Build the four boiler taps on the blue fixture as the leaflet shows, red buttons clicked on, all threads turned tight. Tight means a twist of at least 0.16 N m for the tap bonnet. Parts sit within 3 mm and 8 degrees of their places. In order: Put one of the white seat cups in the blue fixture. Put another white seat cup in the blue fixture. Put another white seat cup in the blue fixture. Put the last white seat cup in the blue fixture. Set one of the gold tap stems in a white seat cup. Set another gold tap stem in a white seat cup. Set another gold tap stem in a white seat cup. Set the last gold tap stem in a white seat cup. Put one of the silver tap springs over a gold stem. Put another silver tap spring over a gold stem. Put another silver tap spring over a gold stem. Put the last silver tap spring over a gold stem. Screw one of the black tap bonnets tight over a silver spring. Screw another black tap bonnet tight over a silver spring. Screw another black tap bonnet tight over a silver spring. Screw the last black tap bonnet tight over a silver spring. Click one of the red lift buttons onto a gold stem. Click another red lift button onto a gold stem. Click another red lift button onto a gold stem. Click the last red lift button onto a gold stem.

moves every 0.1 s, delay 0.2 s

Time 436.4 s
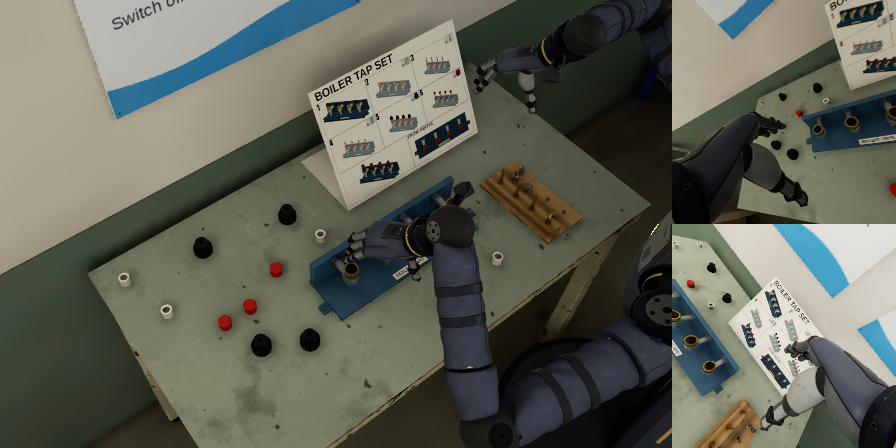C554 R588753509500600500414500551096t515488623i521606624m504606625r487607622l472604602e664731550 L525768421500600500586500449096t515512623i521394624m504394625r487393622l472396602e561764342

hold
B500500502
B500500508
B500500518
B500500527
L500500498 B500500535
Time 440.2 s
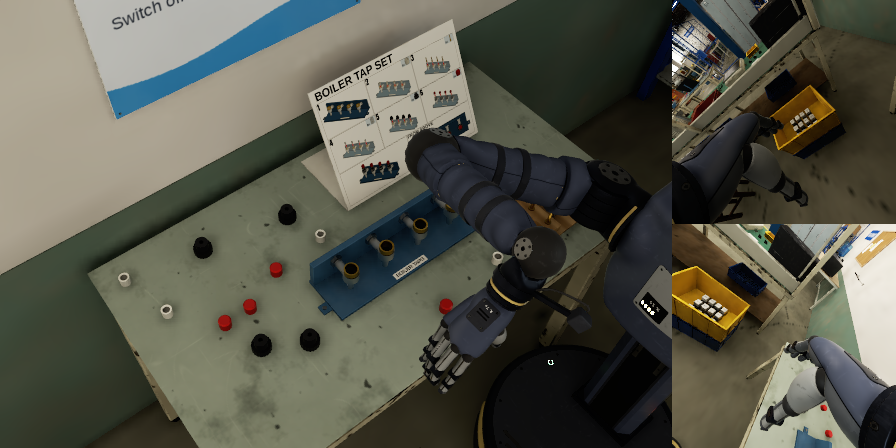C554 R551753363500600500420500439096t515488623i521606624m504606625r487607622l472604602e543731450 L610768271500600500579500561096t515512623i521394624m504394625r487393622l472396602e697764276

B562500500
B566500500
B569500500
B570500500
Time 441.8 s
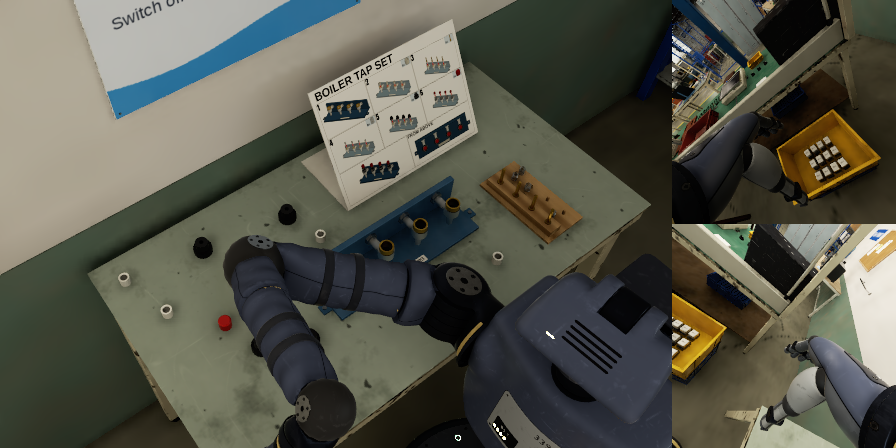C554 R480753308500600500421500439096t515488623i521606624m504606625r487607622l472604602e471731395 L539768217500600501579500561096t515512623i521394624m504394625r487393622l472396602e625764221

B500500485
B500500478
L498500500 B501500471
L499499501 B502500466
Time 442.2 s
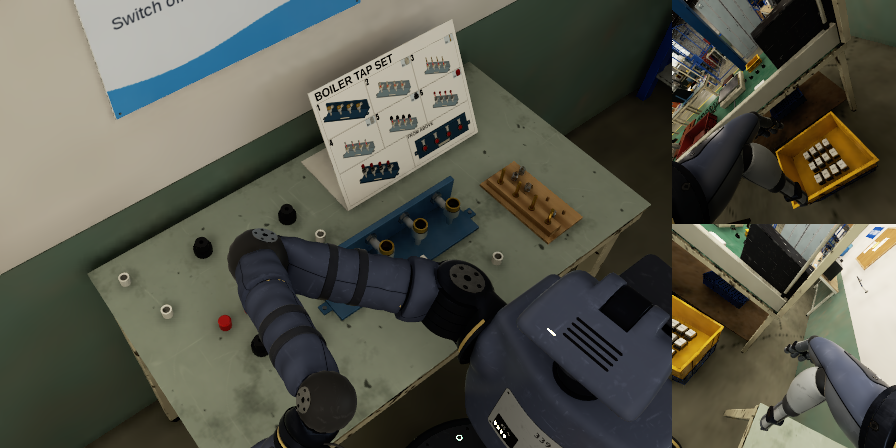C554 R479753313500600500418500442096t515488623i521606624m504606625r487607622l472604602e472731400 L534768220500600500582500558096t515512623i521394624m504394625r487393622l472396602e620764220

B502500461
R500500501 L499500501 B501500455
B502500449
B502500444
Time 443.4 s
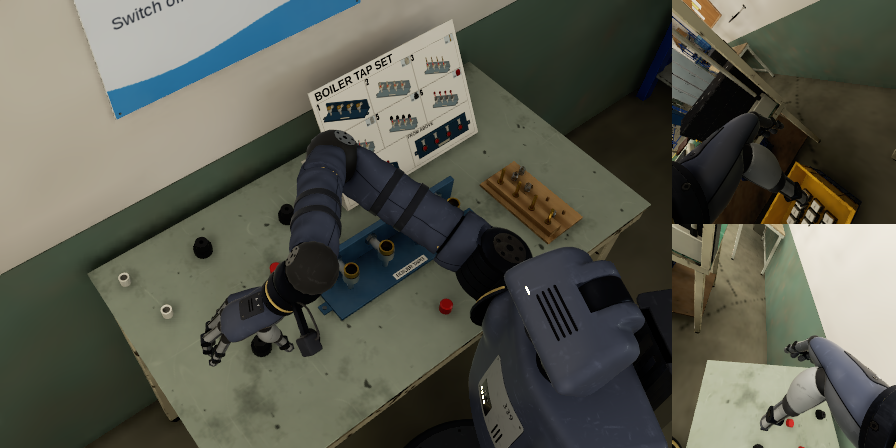C554 R469753373500600500401500487096t515488623i521606624m504606625r487607622l472604602e501731450 L474768265500600500599500513096t515512623i521394624m504394625r487393622l472396602e554764224

B504500415
B504500414
B503500413
B503500412
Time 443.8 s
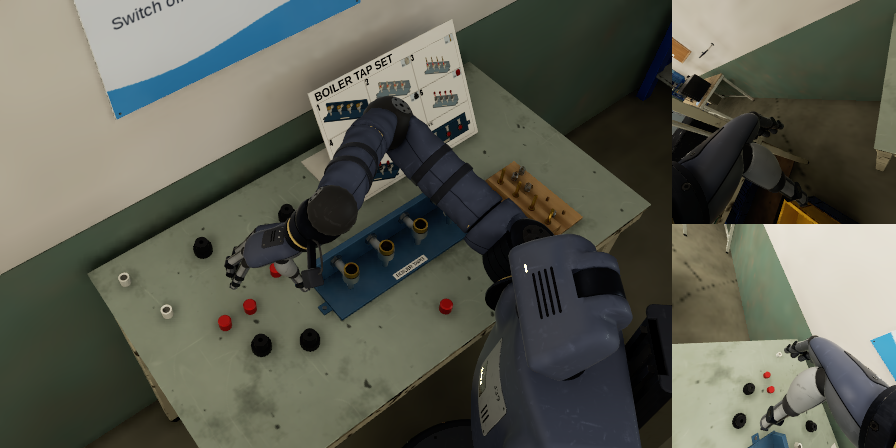C554 R476753404500600500401500512096t515488623i521606624m504606625r487607622l472604602e525731470 L453768298500600500599500488096t515512623i521394624m504394625r487393622l472396602e521764238

B504500412
B504500413
B503500414
B503500416
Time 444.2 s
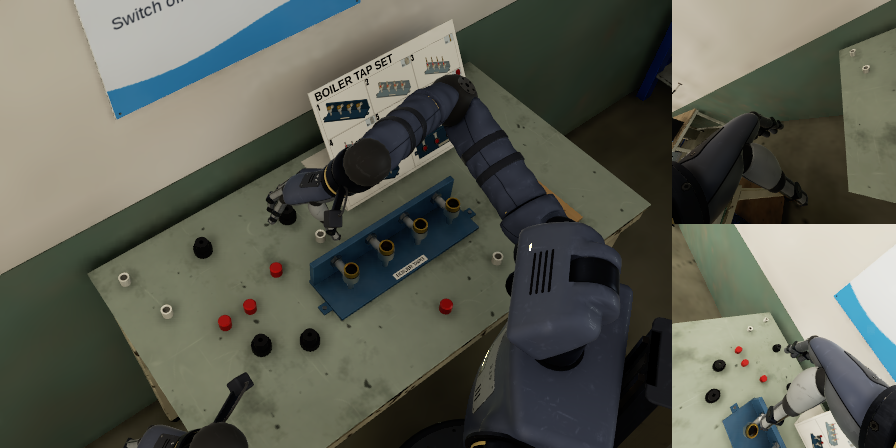C554 R490753433500600500407500537096t515488623i521606624m504606625r487607622l472604602e555731485 L441768337500600500593500463096t515512623i521394624m504394625r487393622l472396602e492764261

B503500418
B503500420
B503500423
B503500427
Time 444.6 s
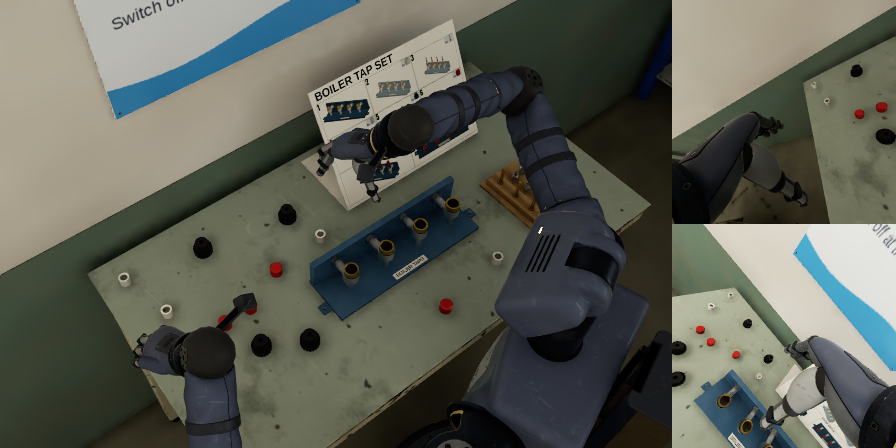C554 R511753457500600500419500559096t515488623i521606624m504606625r487607622l472604602e587731490 L440768375500600500581500441096t515512623i521394624m504394625r487393622l472396602e470764290

B503500431
B503500434
B503500439
L500500499 B502500444
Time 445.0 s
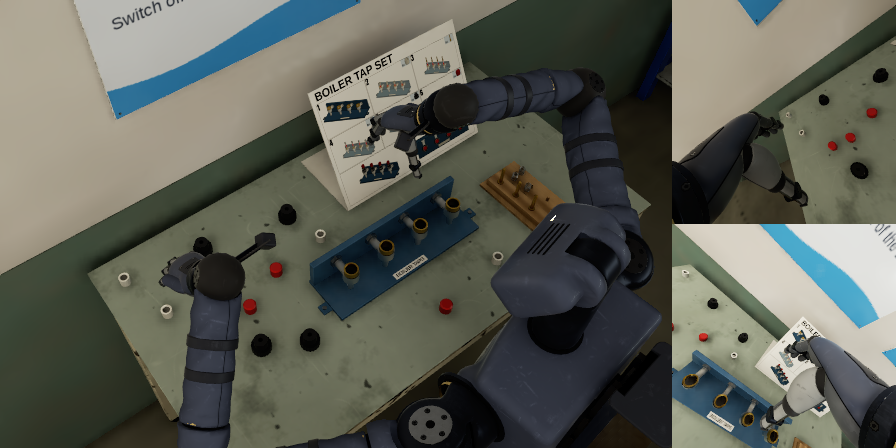C554 R533753472500600500433500575096t515488623i521606624m504606625r487607622l472604602e615731489 L446768408500600500567500425096t515512623i521394624m504394625r487393622l472396602e457764319

B502500449
B502500454
B502500460
R499500499 L500500499 B502500466
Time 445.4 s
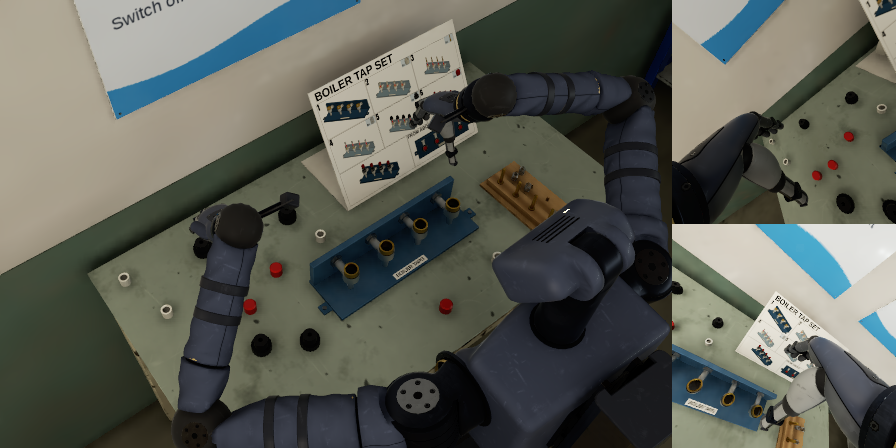C554 R552753481500600500447500585096t515488623i521606624m504606625r487607622l472604602e636731484 L455768431500600500554500416096t515512623i521394624m504394625r487393622l472396602e451764343

B501500472
L499500499 B501500478
B501500484
R499500500 L499500499 B501500490
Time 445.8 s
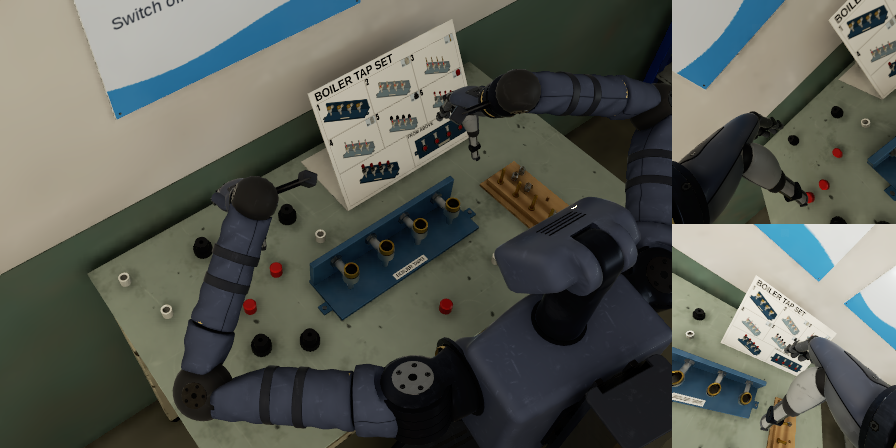C554 R563753485500600500455500589096t515488623i521606624m504606625r487607622l472604602e648731479 L462768444500600500545500411096t515512623i521394624m504394625r487393622l472396602e450764358

hold
hold
R500499499
hold
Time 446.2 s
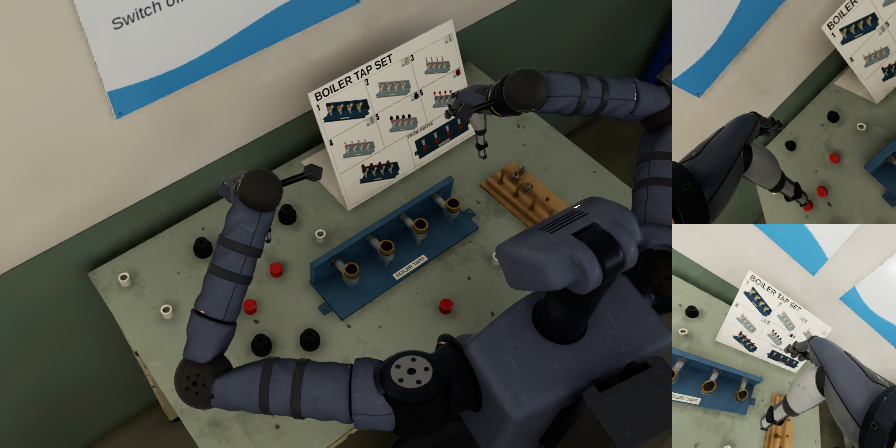C554 R566753486500600500457500590096t515488623i521606624m504606625r487607622l472604602e652731477 L464768448500600500543500410096t515512623i521394624m504394625r487393622l472396602e450764363

hold
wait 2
Li501500500r500511501l500502501
Li502500500m501500500r500542494l502524507
Lm502500500r502564467l506554496
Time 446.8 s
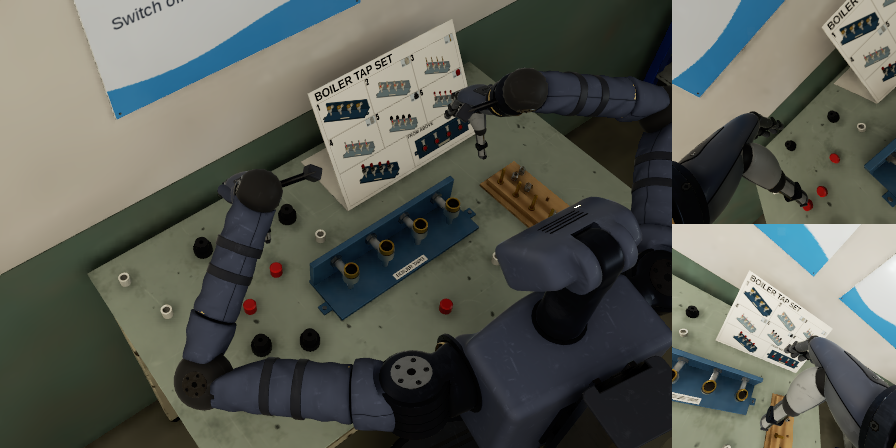C554 R566753485500600500457500590096t515488623i521606624m504606625r487607622l472604602e652731477 L464768447500600500543500410096t515512623i521394624m504394625r487393622l472396602e450764362

Li502500500r503553448l507562468
Lr502525453l504539454
Lr501504475l502513464
hold
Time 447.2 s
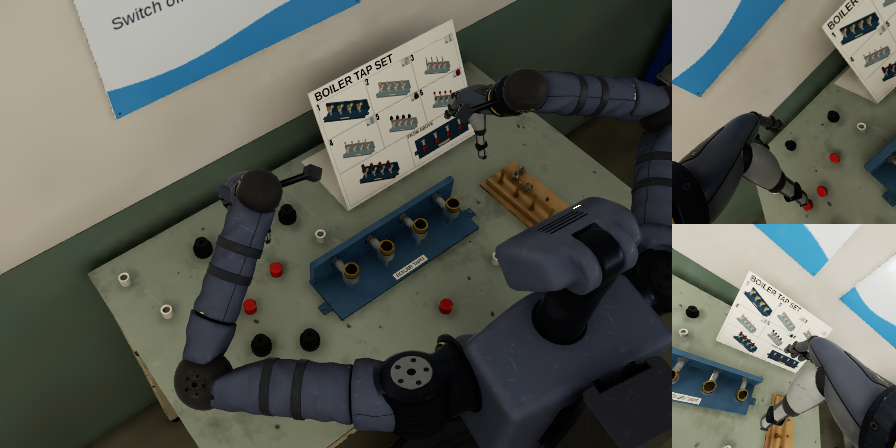C554 R566753485500600500457500590096t515488623i521606624m504606625r487607622l472604602e652731477 L464768447500600500543500410096t515512623i523394624m506394625r489456593l477448599e450764362

Lt500499500i500501500m500501500r500500497l501500494
R505501497500499500500 L500497500t500491501i500512501m500509500
R514501493500497500500 L499492500t500489501i500515501m500512500
R527502487500494500500 L498489499t500485501i500514500m500512500
